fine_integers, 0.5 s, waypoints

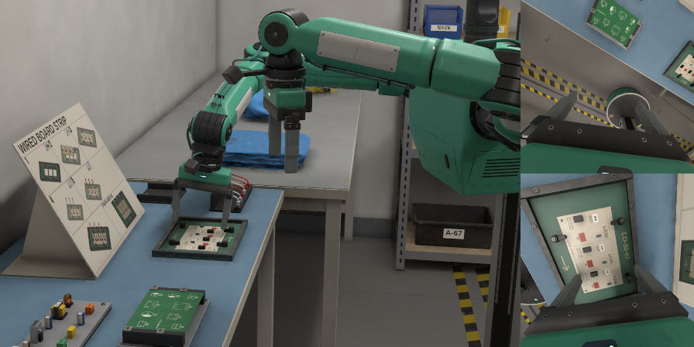R 664 -56 36, 12 -4 -99, 93 -33 13, 100. L 582 388 290, 0 0 -100, 0 -100 0, 110. Base. Camera 907 1763 653, -20 -94 -27, -98 20 1
66369,-5630,3638,24843,17520,1163,10021,58208,38801,29032,31403,9,-36,11000,0,0,0

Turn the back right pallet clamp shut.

65459,-9744,4157,26718,18830,-1257,10021,58175,38780,29054,31413,9,-16,11000,3,5,1
